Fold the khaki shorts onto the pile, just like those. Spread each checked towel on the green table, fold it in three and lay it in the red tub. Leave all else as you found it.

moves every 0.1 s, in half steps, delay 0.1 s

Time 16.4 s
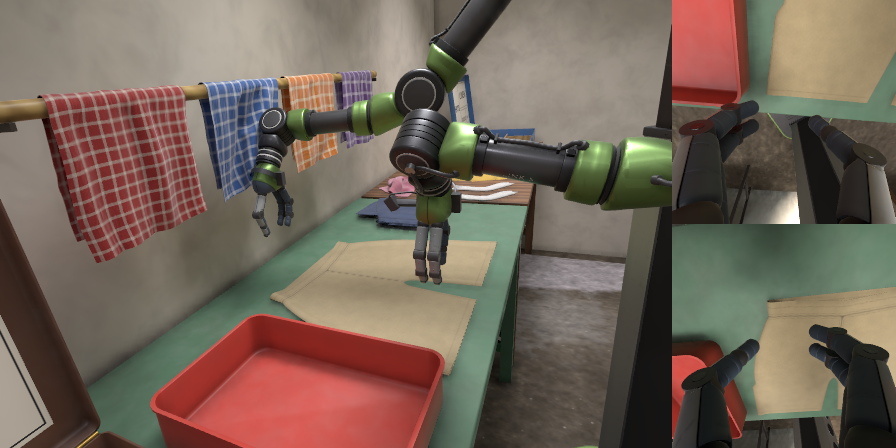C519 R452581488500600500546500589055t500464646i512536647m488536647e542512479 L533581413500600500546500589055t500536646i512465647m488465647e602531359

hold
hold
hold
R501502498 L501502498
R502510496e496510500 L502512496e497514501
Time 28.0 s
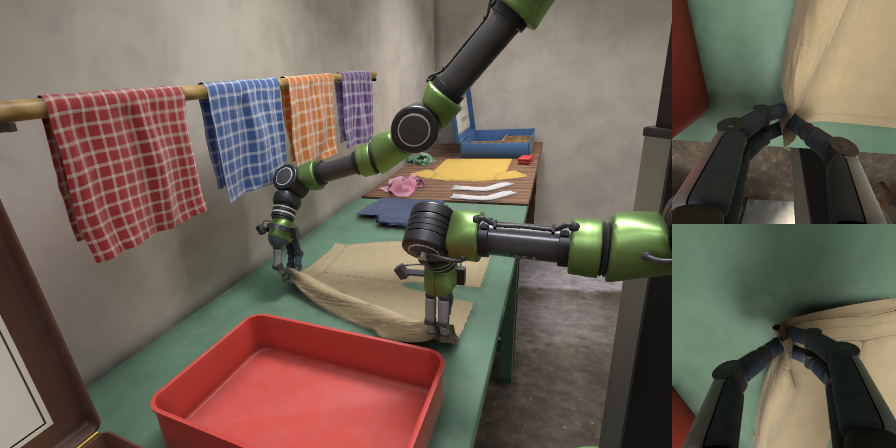C519 R455616493500600500547500589001t500493645i512512646m488511646e540529482 L536616418500600500546500589000t500510645i512495647m488496646e603551360

R504492502498500505500 L509474510501500503500
R504492502 L511472514501500503500
R504492502496500505500 L512470516503500503500
R504490502498500505500 L513468519503500503500
R505490502498500505500 L514466522503500503500
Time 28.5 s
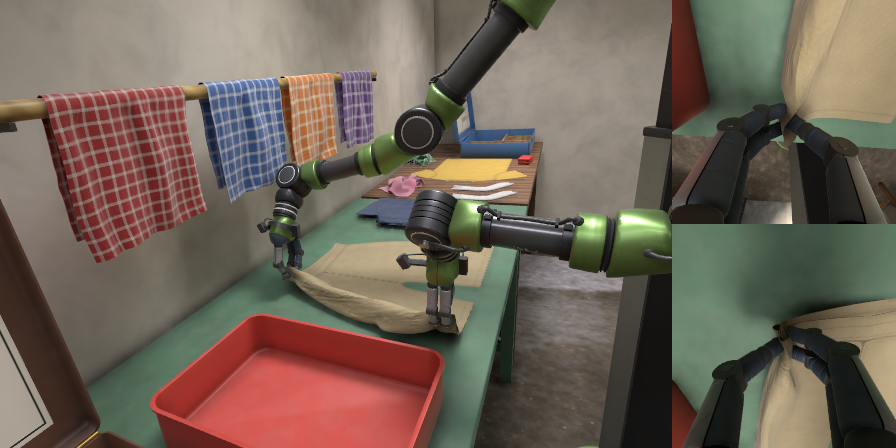C519 R455615494497600498546503589001t500493645i512511646m488511646e542531483 L538611421498600501546500589000t500509645i512495647m488496646e605551359

R506492501497500507500 L516464527503500503500
R506492501 L519464530
R505492502495500507500 L520466533503500503500
L521466536
R505492502497500507500 L524468539502500505500
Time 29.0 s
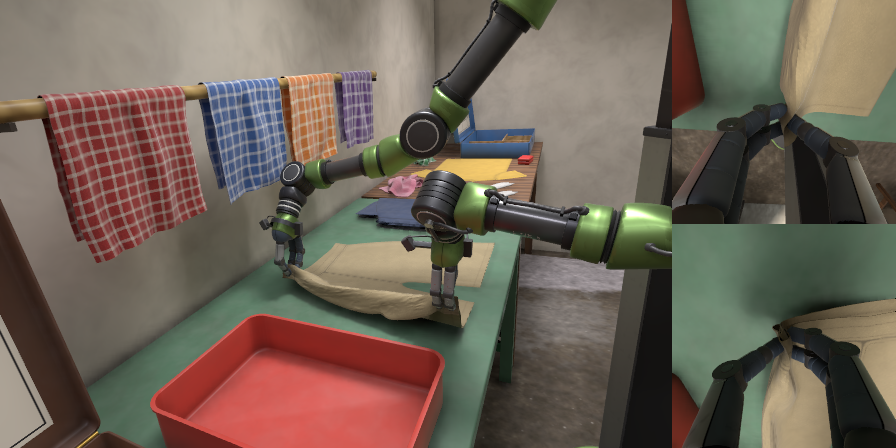C519 R456614495493600496546507588001t500493645i512511646m488511646e545533483 L541604427496600503546499589000t500509645i512495647m488496646e606551360

R505494502497500507500 L525468542
R505494502497502507500 L528468545
R505494502498502505500 L529470548
R504494502498502505500 L528472550504500502500
R504494502498500505500 L528474550
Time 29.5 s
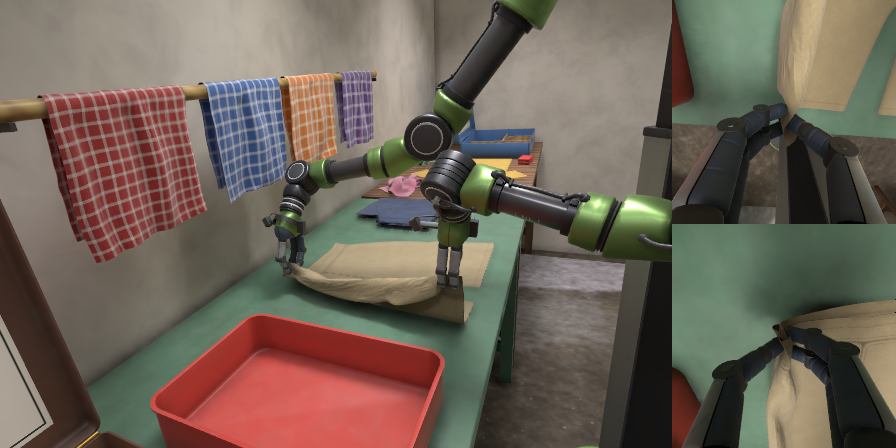C519 R456613495489599494546510588001t500493645i512511646m488511646e548535483 L546598436494600503546500589000t500509645i512495647m488496646e605551362

R504494502498500505500 L529476548
R504496502498500505500 L528478545501500503500
R504496502 L525482542
R504496502498500504500 L523484537
L517488525502502501500
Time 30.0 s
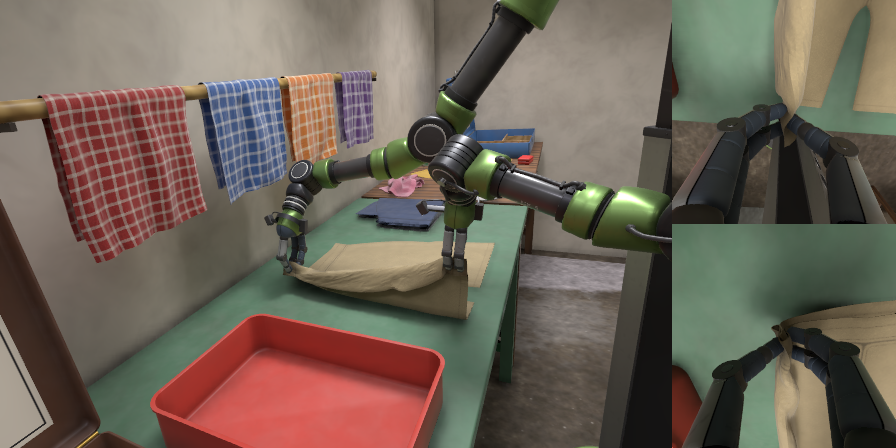C519 R457612496486599493546513588001t500493645i512511646m488511646e549536483 L550594445493600504546500589000t500509645i512495647m488496646e604550364

hold
hold
hold
hold
hold
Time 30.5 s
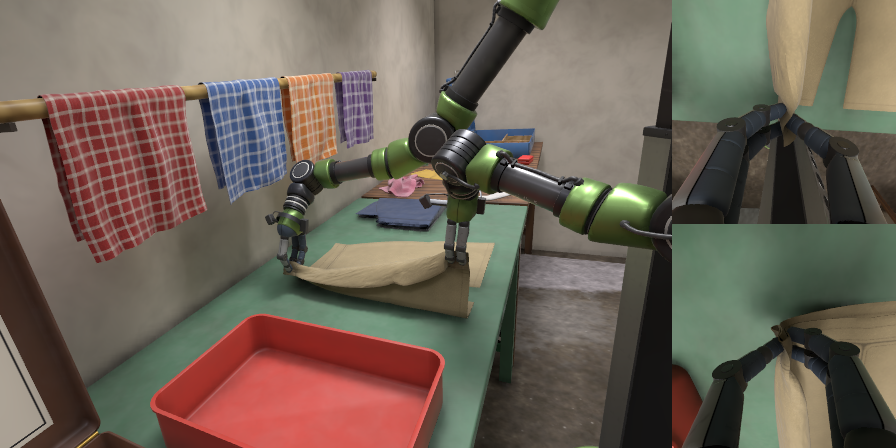C519 R457612496485599492546514588001t500493645i512511646m488511646e550536483 L552593448493600505547499588000t500509645i512495647m488496646e604550365

hold
R501496498
hold
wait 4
B497496500
B490488500
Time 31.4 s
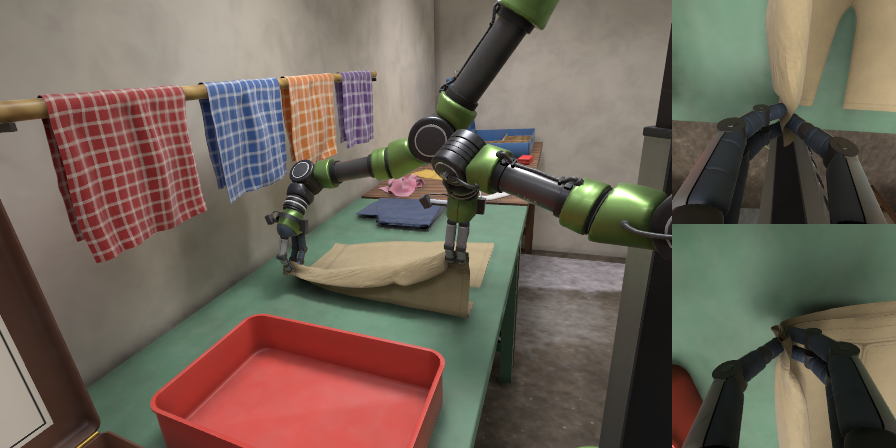C519 R457612496486599492546514588001t500493645i512511646m488511646e550536483 L552593448493600505547499588000t500509645i512495647m488496646e604550366

B482477500
B474467500
R508498508 B468458499
B463452499
B461449499
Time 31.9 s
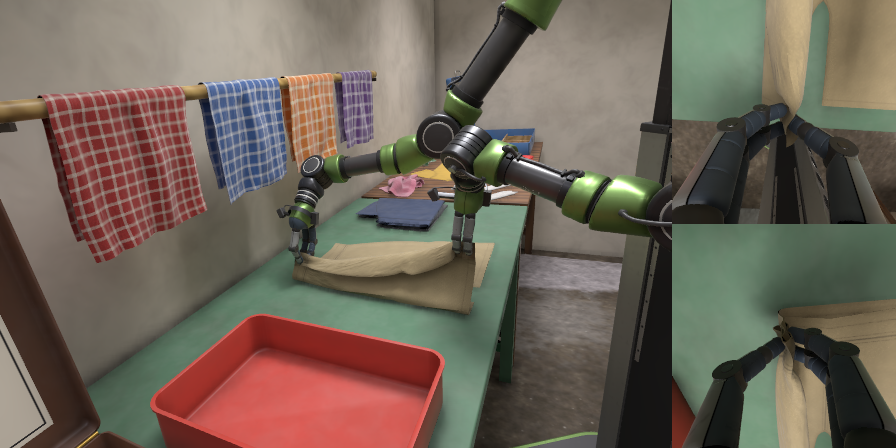C519 R467612513485599492546514588001t500493645i512511646m488511646e562536503 L562593465493600505547499588000t500509645i512495647m488496646e616550385

B461449500
B463452499
B466456499
B470462499
B477470500
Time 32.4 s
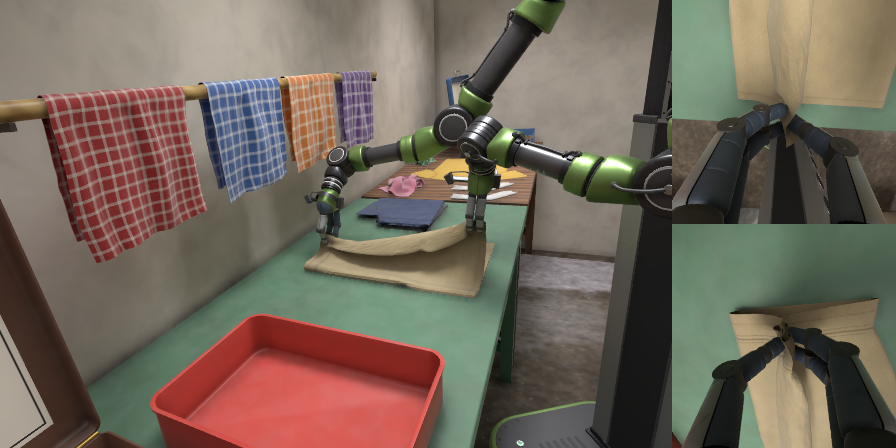C519 R482612542485599492546514588001t500493645i512511646m488511646e576536531 L577593494493600504547500588000t500509645i512495647m488496646e630550413

B484480500
B493491500
hold
hold
hold
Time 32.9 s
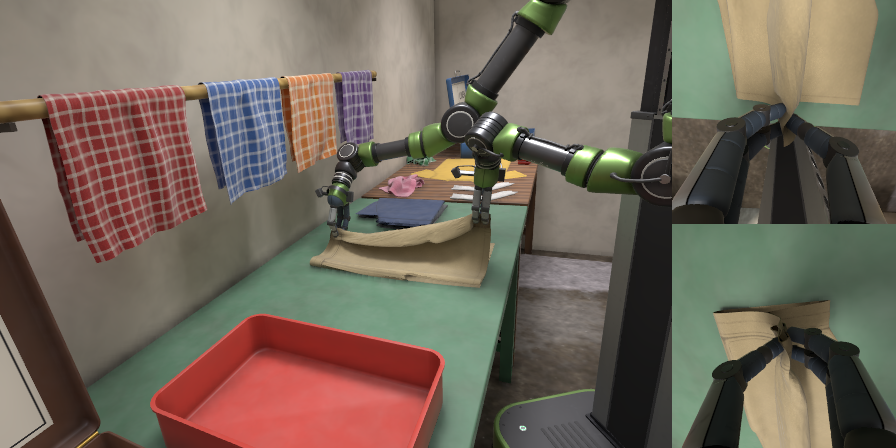C519 R487612550485599492546514588001t500493645i512511646m488511646e580536536 L582593501493600505547499588000t500509645i512495647m488496646e634550418

hold
hold
hold
hold
hold
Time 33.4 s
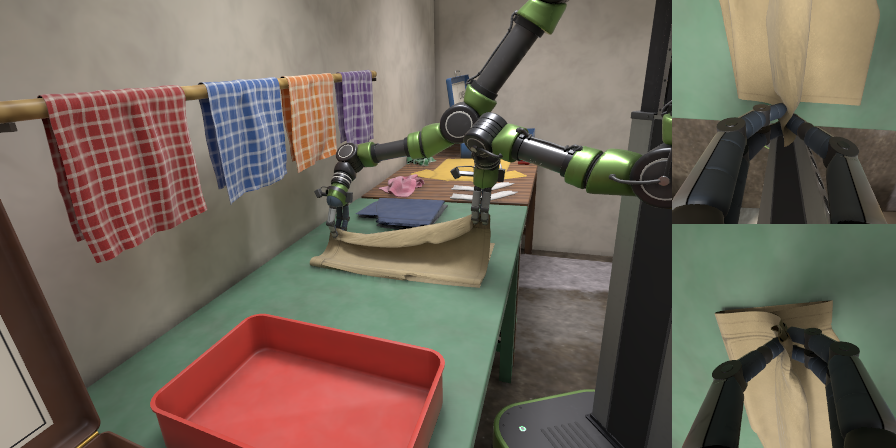C519 R487612550485599492546514587001t500493645i512511646m488511646e580536537 L582593502493600504548500588000t500509645i512495647m488496646e634550419

hold
hold
hold
hold
R503498499499500502500 L507502510499500502500
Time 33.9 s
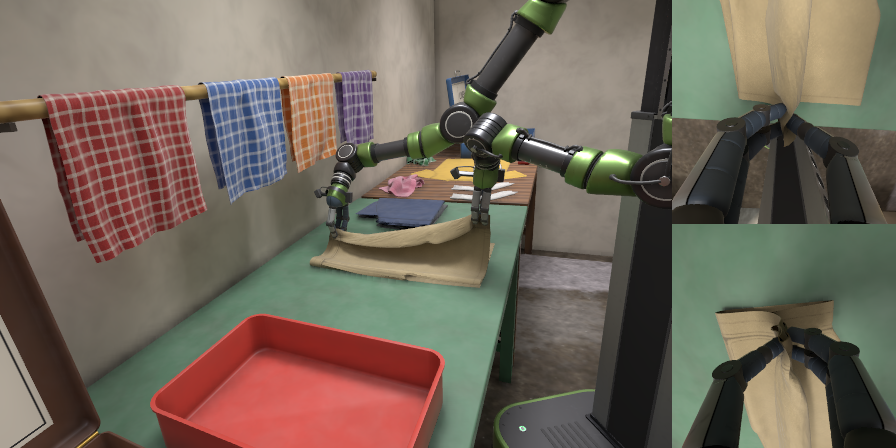C519 R487612550485599492546514588001t500493645i512511646m488511646e580536537 L582593501493600505547499588000t500509645i512495647m488496646e634550419

R501500498497500503500 L512508518497500501500
R499502497496500505500 L514512528497498503500
R498504499495500507500 L517516536494498504500
R498506499494502508500 L519518541494498504500
R501506498494502508500 L520522544494498504500
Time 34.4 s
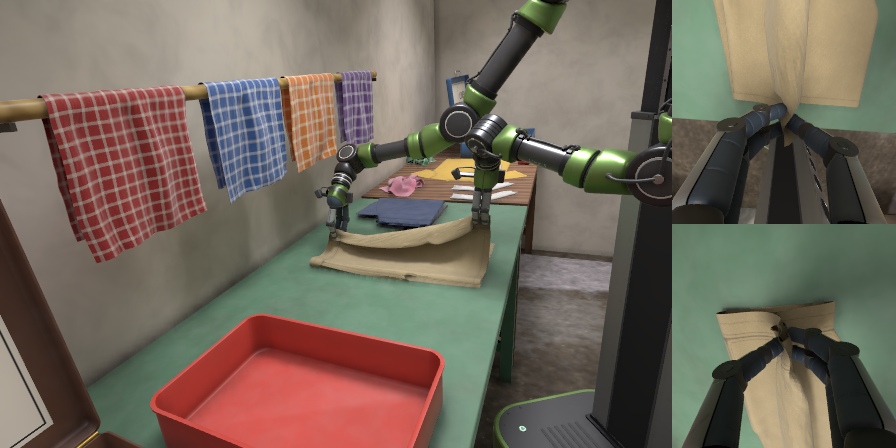C519 R486613550483598490546517587001t500493645i512511646m488511646e580536537 L583595506491600502547502588000t500509645i512495647m488496646e633550422

R501508498491502509500 L522526545494498504500
R499508497491500509500 L522528545493498506500
R498510499491500509500 L520530544493498506500
R497510501491500509500 L518532543493498506500
R497510501491500509500 L517536540490498507500
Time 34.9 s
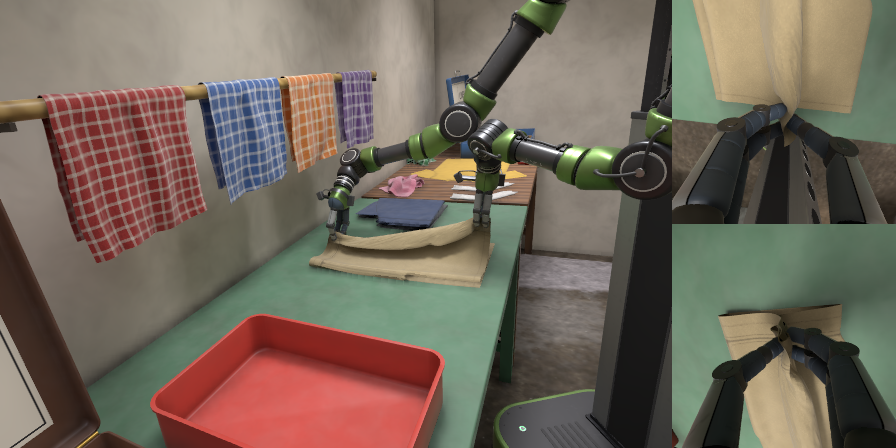C519 R485615550477596485545524586001t500493645i512511646m488511646e579535539 L587601515488599497545508589000t500509645i512495647m488496646e631548428

R497510501493500510500 L517538536488498508500
R498510499493500510500 L516540533487498510500
R498510499493502510500 L517540531485498509500
R498510499492500508500 L514542528484500511500
R499512502492500508500 L515542526484500511500
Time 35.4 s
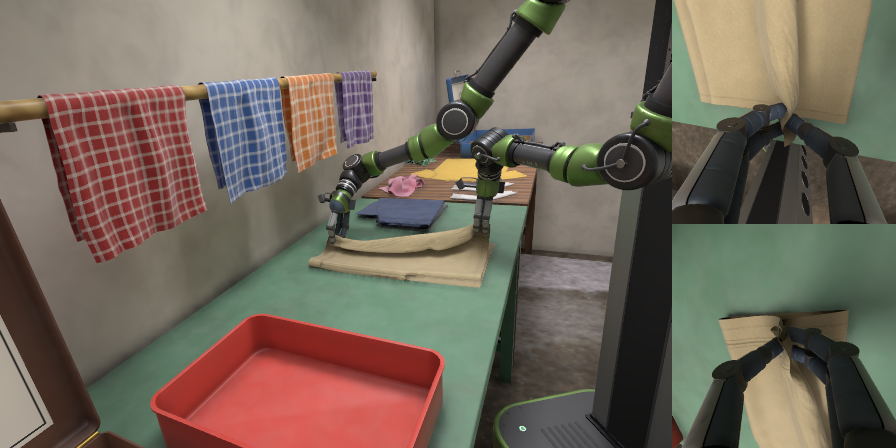C519 R485618550471594480544532584001t500493645i512511646m488511646e578534541 L589609522483598488543519588000t500509645i512494647m488496646e629545437

R499512502494500508500 L512542523484500511500
R499512502495500507500 L511540520485498509500
R497510501495500507500 L508540517487498510500
R498510499495500507500 L508538512488498508500
R498508499495500507500 L507534510488500508500
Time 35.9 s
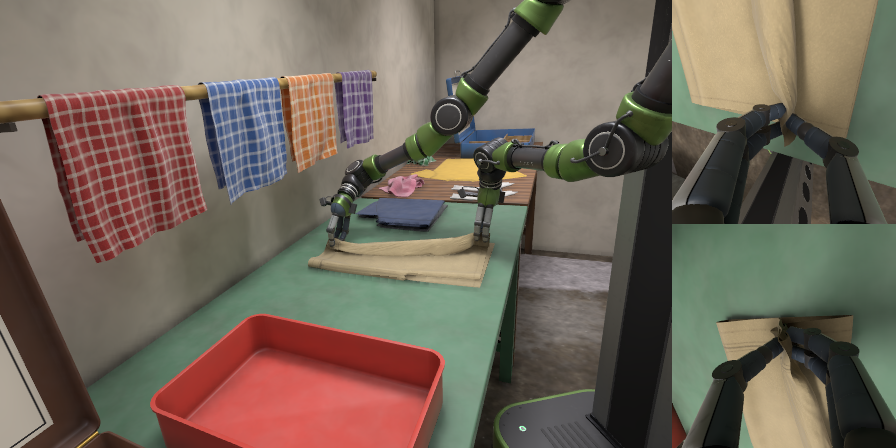C519 R484621550467591476542537583001t500493645i512511646m488511646e574529545 L591617526477595477541531586000t500509645i512495647m488496646e628542446

R501506498 L506528507490500507500
L505520504
hold
hold
hold
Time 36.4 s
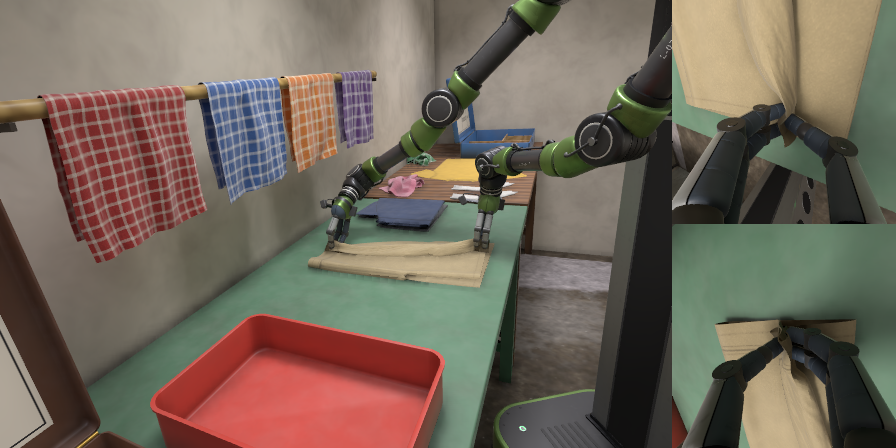C519 R483622551465590474541540582001t500493645i512511646m488511646e570525547 L591622528474592472540537584000t500508644i512495647m488496646e628539450

hold
R501494498 L501492494501500498500
R501492498 L500484491503500497500
R502488496503500499500 L499476488507500494500
R502486495505500498500 L498472484510500493500
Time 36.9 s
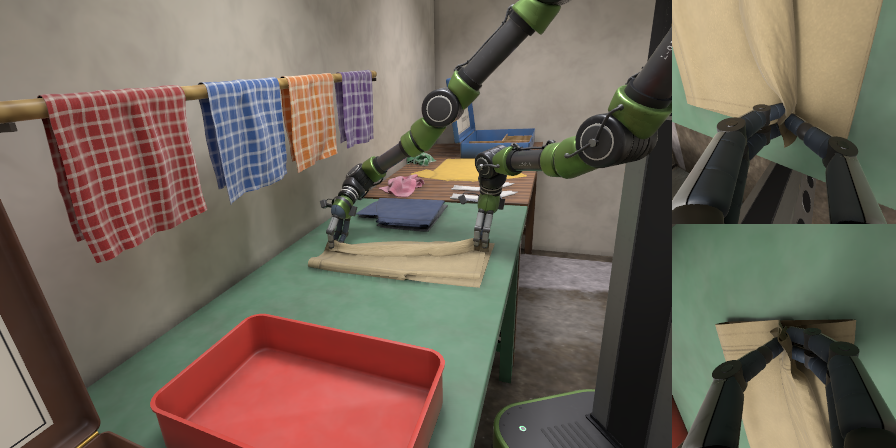C519 R483622551466590474541539582001t500493645i512511646m488511646e571526546 L591620527475593474540535585000t500509644i512495647m488496646e628540448

R503484493505500498500 L497468481511502494500
R503484493506502496500 L496466479511502494500
R501482492506502496500 L494462478512502492500
R502482490508502497500 L493460475512502492500
R500482489508500497500 L492458474515502491500
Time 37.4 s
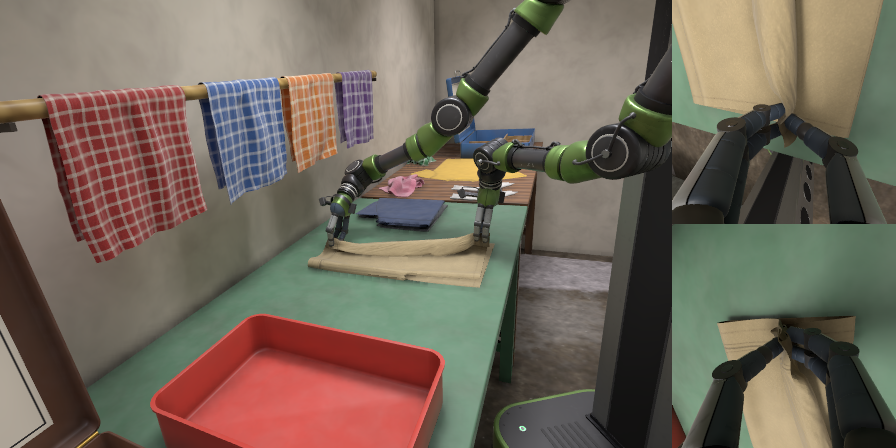C519 R483619550468592478542535584001t500493645i512511646m488511646e577532542 L590614523479596482543526587000t500508644i512495647m488496646e629544440

R500482489508500497500 L491458472515500491500
R499480488508500497500 L488456468515500491500
R499480488508500497500 L487454466515500491500
R497480488506500496500 L486454463515502491500
R498480486506500496500 L485452460512502492500
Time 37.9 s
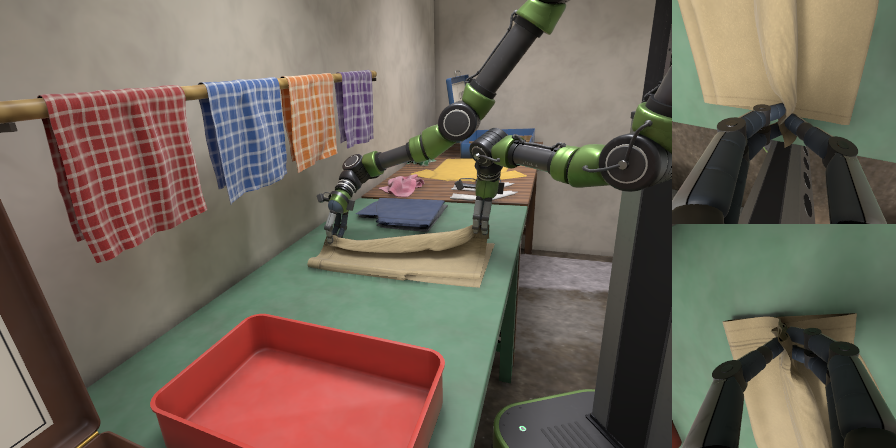C519 R483616548470594483543529586001t500493645i512511646m488511646e580535538 L587605518485599492544514589000t500508644i512495646m488496646e630547431

R497480483506500496500 L482450457511500494500
R496478481 L479448454509500495500
R494478480505500498500 L476446450509500495500
R493478477505500498500 L475448447507500494500
R493478477508500497500 L474450445509500495500
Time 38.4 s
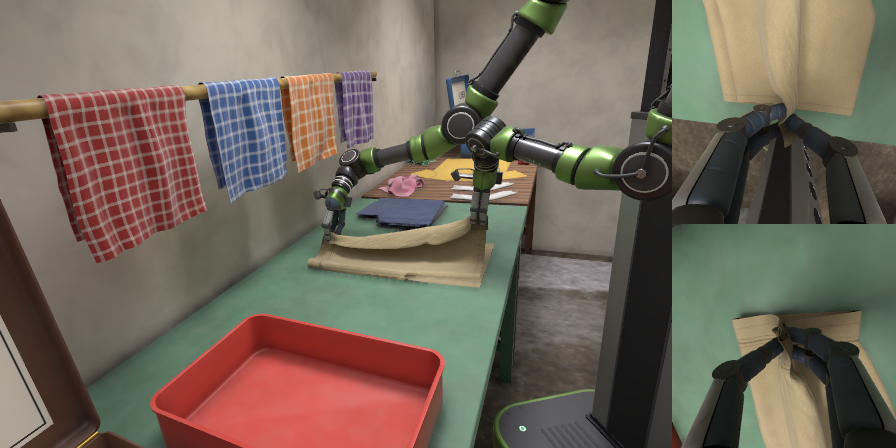C519 R481612545472595486543525587001t500493645i512511646m488511646e581537536 L583596509489599499545506589000t500508644i512495646m488496646e631549424

R492478474 L473456442506500496500
R492478474506500496500 L473462442506500496500
R491480476506500496500 L472468444506500496500
R491482476 L474474445
R489482475505500498500 L475478447
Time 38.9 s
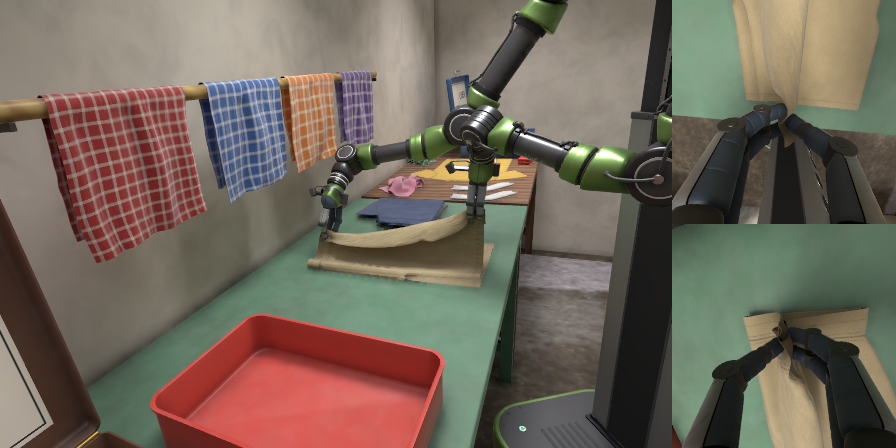C519 R479609540475596490544520588001t500493645i512511646m488511646e581537533 L577588498493600504545500589000t500508644i512495646m488496646e632550419

R489484475505500498500 L474480449
R489484475 L474484449
R489486475505500498500 L474486449
R491486476 L476488450
R491488476 L477490453
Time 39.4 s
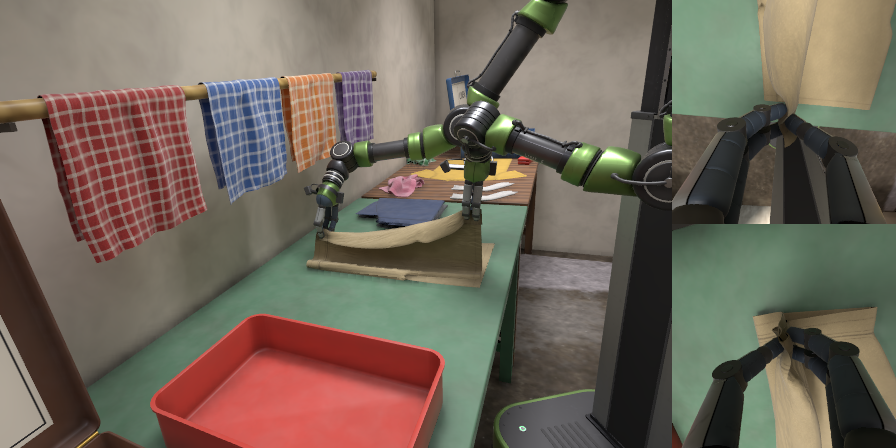C519 R477606536476597494544517588001t500493645i512511646m488511646e579537530 L572585489493600504545500589000t500508644i512495646m488496646e632550416

R491488476503500499500 L478490455
R490490478503500497500 L481492459
R491490481 L482494461
R493492482503500499500 L483496464
R495492482503502499500 L485496469
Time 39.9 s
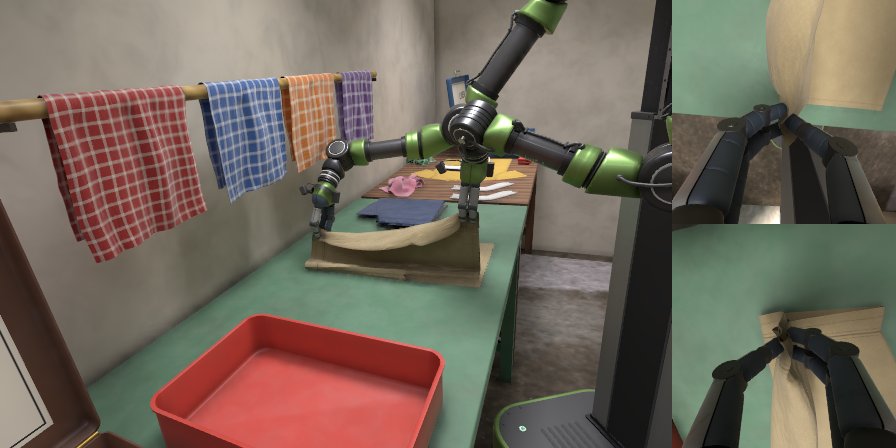C519 R475605532478597495544514588001t500493645i512511646m488511646e578536529 L567584481493600504545500589000t500508644i512495646m488496646e632551415

L490496478
R499494493
hold
hold
hold
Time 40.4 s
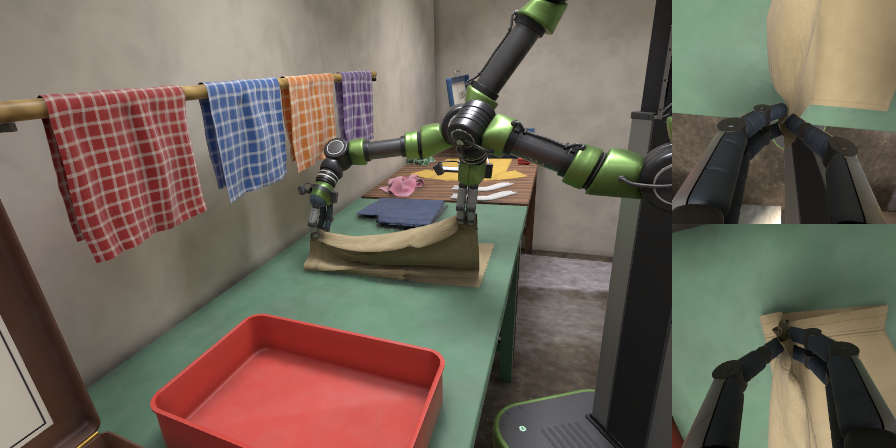C519 R474604530478597496545513588001t500493645i512511646m488511646e577536528 L566584478493600504545500589000t500508644i512495646m488496646e632551414

hold
hold
hold
hold
hold
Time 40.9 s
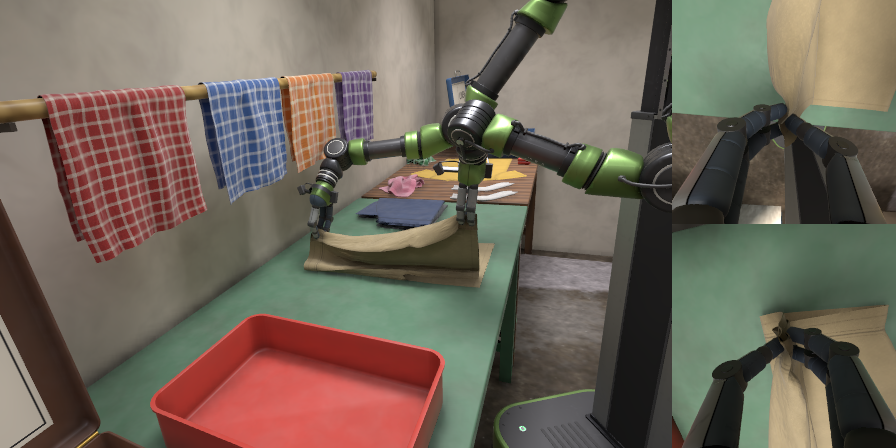C519 R474604530478597496545513588001t500493645i512511646m488511646e577536528 L566584478493600504545500589000t500508644i512495646m488496646e632551414

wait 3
R502496496 L502498496
R499492493503500499500 L499488493
R496488485 L496476489
R490482478505498498500 L493462486
R488478473507498499500 L492454483
R487476470508498497500 L493450482
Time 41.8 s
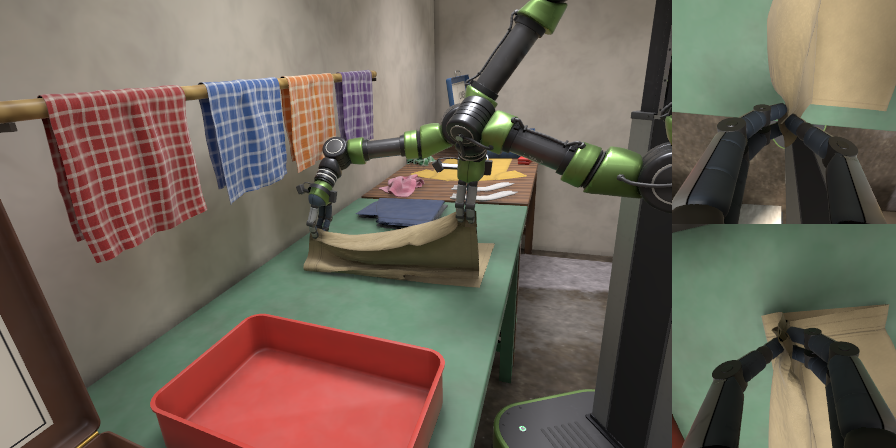C519 R473603528479598498545512589001t500493645i512511646m488511646e576536527 L565580477493600504545500589000t500508644i512495646m488496646e631550415

R487476470508500497500 L491448481
R486476472506500496500 L493452482
R489480475505500498500 L494458484
R495484482 L497472488
R498490490 L499484493
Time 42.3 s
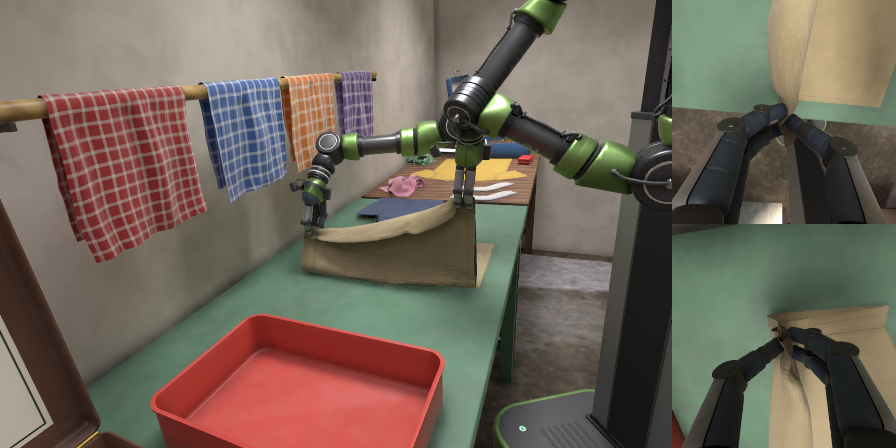C519 R470599523481598502545507589001t500493645i512511646m488511646e574534524 L563571474492600504545500589000t500508644i512495646m488496646e628550416

hold
hold
hold
hold
L503498499502500501500
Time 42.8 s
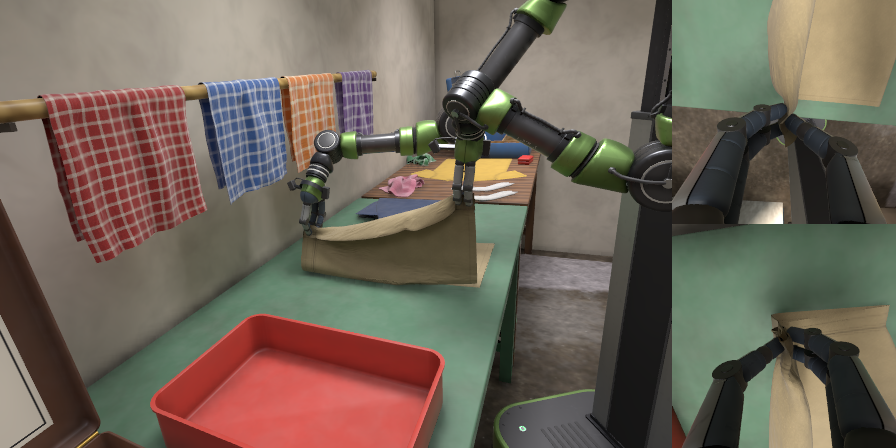C519 R470598523481598503544506589001t500493645i512511646m488511646e573534524 L563570473493600504545500589000t500508644i512495646m488496646e628550416

R503498499
hold
hold
hold
hold
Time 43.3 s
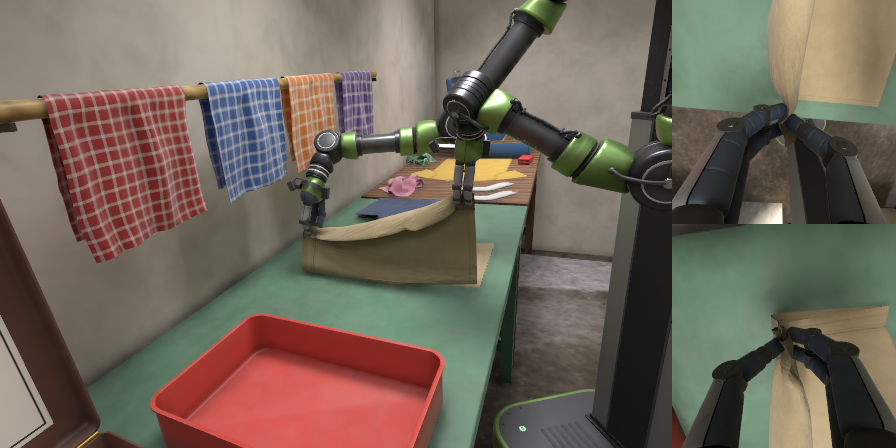C519 R470598523481598503544506589001t500493645i512511646m488511646e574534524 L563570473492600505545499589000t500508644i512495646m488496646e628550416

hold
hold
hold
hold
hold
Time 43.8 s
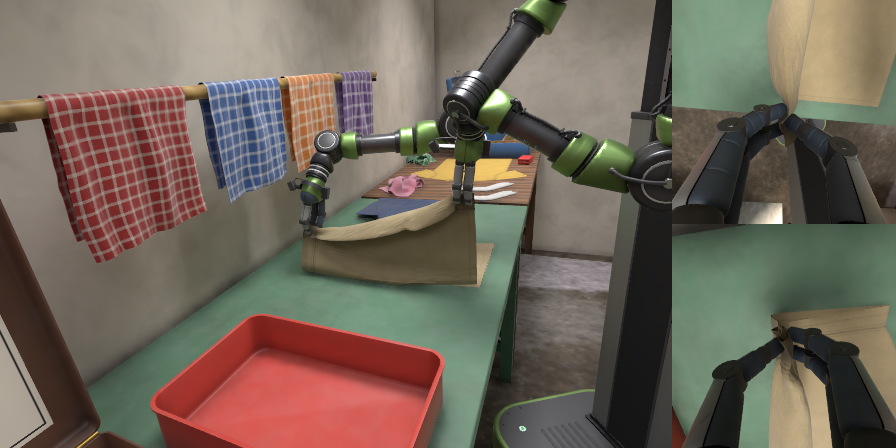C519 R470598523481598503544506589001t500493645i512511646m488511646e574534524 L563570473492600505545499589000t500508644i512495646m488496646e628550416

R504500502 L507502505
R505500504 L509506510499500502500
R506502507497500501500 L512510516497500501500
R508502508 L515512520
R509504510 L516514523497500501500
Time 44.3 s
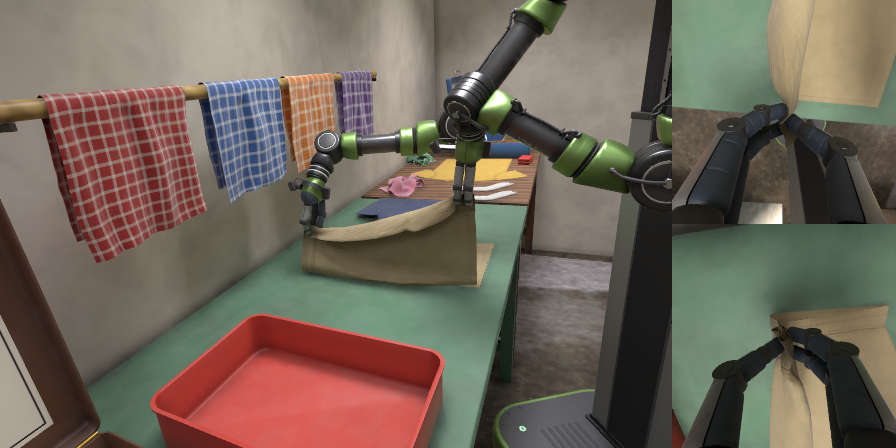C519 R470599523481598502544507589001t500493645i512511646m488511646e574534525 L563571475492600504545500589000t500508644i512495646m488496646e628550416

R509506510497500501500 L518516523497500503500
R509508510497502503500 L517518525
R510508511497502503500 L518520528497500503500
R510510511497500503500 L518522528
R511510514495500502500 L520526529497500503500
